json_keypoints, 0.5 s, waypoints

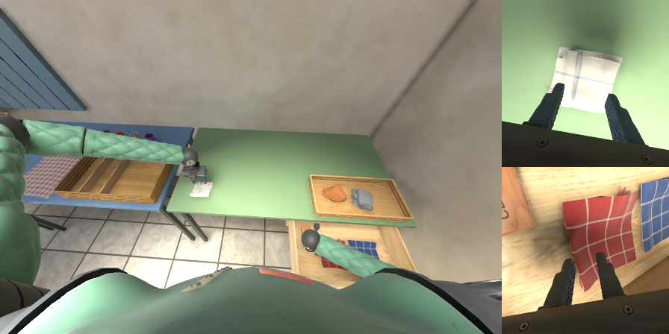R 328 -377 694, -3 -51 -86, -5 -86 51, 28. L 638 286 880, 0 0 -100, -4 -100 0, 54. Base. Head 0 52. Camera 135 0 1666, 61 0 -79, 0 -100 0
{"right": {"points": [331.7, -315.7, 797.2, 329.7, -356.6, 681.9, 327.1, -398.0, 706.8]}, "left": {"points": [638.8, 285.9, 1000.3, 637.1, 249.2, 880.3, 639.8, 322.8, 880.4]}, "base": [0.0, 0.0, 0.000], "head": [0.001, 0.908]}

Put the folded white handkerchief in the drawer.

{"right": {"points": [332.3, -319.1, 807.6, 330.3, -355.2, 690.3, 327.6, -399.9, 715.4]}, "left": {"points": [638.7, 285.8, 1000.0, 637.0, 249.2, 880.0, 639.7, 322.9, 880.1]}, "base": [0.0, -0.1, 0.000], "head": [0.003, 0.908]}
